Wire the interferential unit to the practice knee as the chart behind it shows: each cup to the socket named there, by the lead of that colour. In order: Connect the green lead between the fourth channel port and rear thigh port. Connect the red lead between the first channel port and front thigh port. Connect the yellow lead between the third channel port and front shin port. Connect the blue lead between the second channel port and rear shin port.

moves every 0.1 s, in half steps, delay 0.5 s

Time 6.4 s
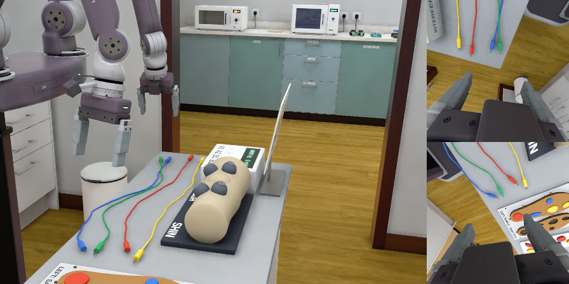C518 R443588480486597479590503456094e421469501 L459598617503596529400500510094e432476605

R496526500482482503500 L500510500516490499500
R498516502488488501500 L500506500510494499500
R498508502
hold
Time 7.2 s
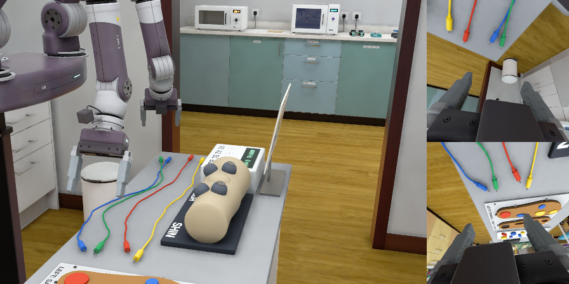C518 R442604478492584447599500486094e430488511 L459605616492584554401500487094e441491593

R494498501 L496498500
hold
L498498502
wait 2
R500510500500500500460 L498512502500500500460
R498528498500500500460 L496528506500500500460
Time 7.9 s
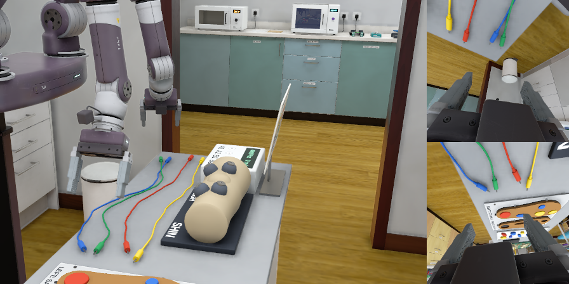C518 R442604478492584447599500485094e430489511 L459605616493584554401500487094e441491593

R498550498498500500460 L495550510500500500460
R500568498498502500475 L493568511500500500482
R502576498 L495576514
R500574498 L495574514
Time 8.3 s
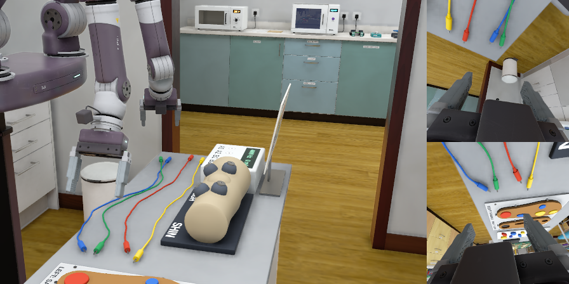C518 R442604478492584447599500485094e430489511 L459605617493584554401500487094e441491593

R498556500 L493556509498500498500
R498534500 L494534505
R498516502 L496516504
hold
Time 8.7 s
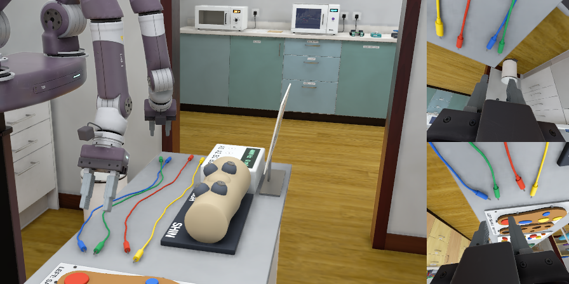C518 R442615477491584446599500485036e434499510 L458615618492584554401499487036e445500593

hold
hold
R502504498498500500492 L498504500500500500486
R504508498 L500508502
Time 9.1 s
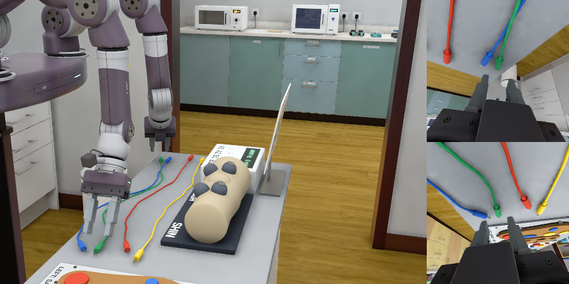C518 R442628477491584446599501484036e437512510 L457628621492584554401499487036e447512594

R502510500 L502510502502500500500
R502510500 L502512502
R500512500 L500516502
R498510500 L498516502
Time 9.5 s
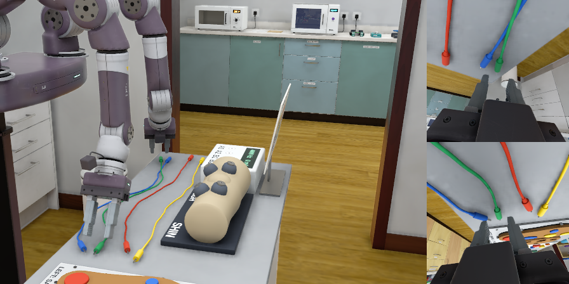C518 R442629477491584446599500485032e436512510 L457629621493584554401500487035e447512594

R498508500 L498514500
R498506500 L498510496
R498506500 L501506490
R498506500 L501502486
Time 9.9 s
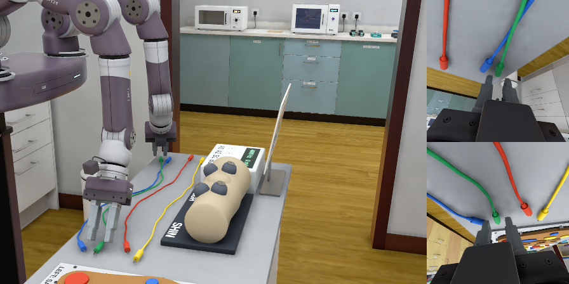C518 R443631477491583446599500484028e437515510 L458632621492584554401500487022e448515594

R498504500 L501502482
R498504500 L502502480
R498504500 L502504480
R498506500 L501504484
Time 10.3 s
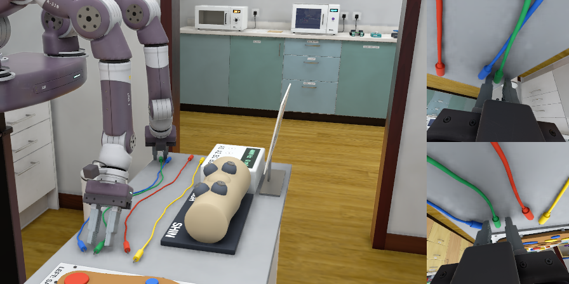C518 R443633477491583446599500484028e438517510 L458635621492584554401500487022e449519594

L501506488
hold
hold
L501490492
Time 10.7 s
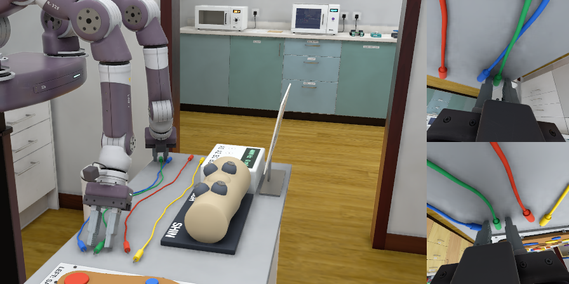C518 R443634477492583445599500484028e438518510 L458635618492583555401500486022e449519591

L501476492
L498466496
L496468500
L498480500
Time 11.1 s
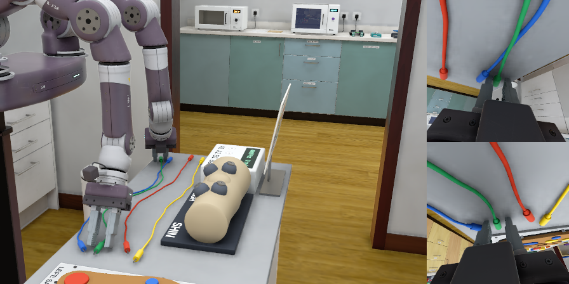C518 R443634477492583445599499484028e438519510 L458635617492583556401500486022e449520590

L498492500
hold
hold
L498500504
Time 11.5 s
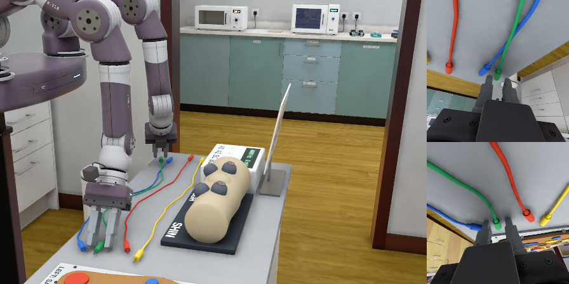C518 R443634477492583445599500484028e438518510 L459630616493584554401500487022e448515590

L497502508
L497506512
L497506514500498498500
L497506514
